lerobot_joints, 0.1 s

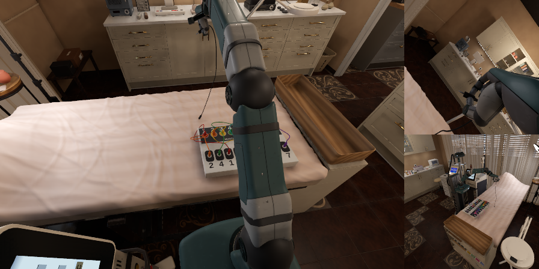R joints 2 39 40 44 -11, 821 -22 518, 35 -13 -93, 94 11 33, 1, tips 18 34 106, 19 55 108, 7 45 63. Torso joints 620. Base. Head -12 49. Camera 16 156 798, 64 -14 -75, -21 -98 0
{"j1.pos": 2.3, "j2.pos": 39.3, "j3.pos": 39.7, "j4.pos": 43.8, "j5.pos": -11.0, "grip.pos": 1, "thumb_x.pos": 17.8, "thumb_y.pos": 34.4, "thumb_z.pos": 106.1, "index_x.pos": 18.7, "index_y.pos": 55.3, "index_z.pos": 107.6, "middle_x.pos": 6.7, "middle_y.pos": 44.8, "middle_z.pos": 63.0, "t1.pos": 620.0, "forward.pos": 0.0, "left.pos": 0.0, "turn_left.pos": 0.0, "pan.pos": -12.3, "tilt.pos": 48.9}

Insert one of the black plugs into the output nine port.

{"j1.pos": 5.3, "j2.pos": 41.5, "j3.pos": 39.3, "j4.pos": 46.0, "j5.pos": -16.1, "grip.pos": 0, "thumb_x.pos": 18.7, "thumb_y.pos": 45.3, "thumb_z.pos": 100.5, "index_x.pos": 20.6, "index_y.pos": 44.9, "index_z.pos": 101.6, "middle_x.pos": 6.7, "middle_y.pos": 44.8, "middle_z.pos": 62.9, "t1.pos": 620.0, "forward.pos": 0.1, "left.pos": 0.0, "turn_left.pos": 0.0, "pan.pos": -12.3, "tilt.pos": 48.9}
